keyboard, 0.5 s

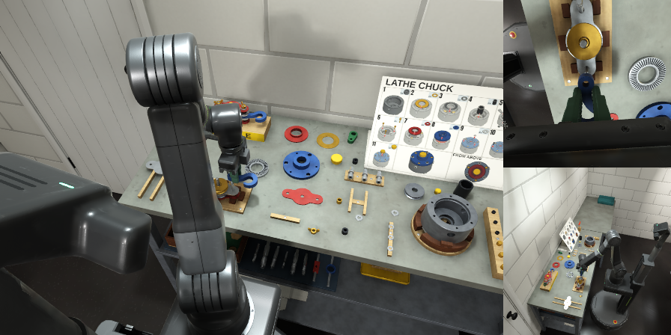R -99 806 687, 0 100 0, 29 0 96, 14. Base. Camera 921, -5 75 67, 100 7 0

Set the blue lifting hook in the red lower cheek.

> f12 k1 q1 l2 x7
